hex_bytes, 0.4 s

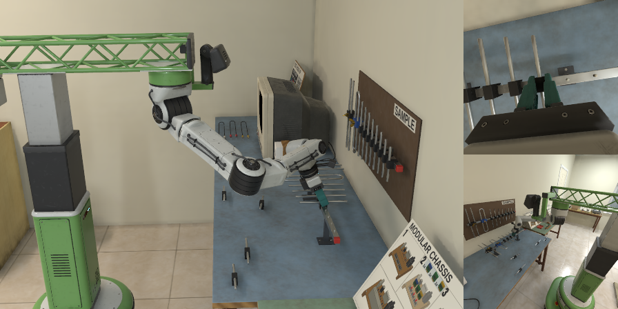R 323 851 1710, 43 90 1, 3 0 -100, 17. Base. Camera 978, -1 36 93, 100 2 0

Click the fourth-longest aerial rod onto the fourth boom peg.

7F980180B8008077FDA82800800800
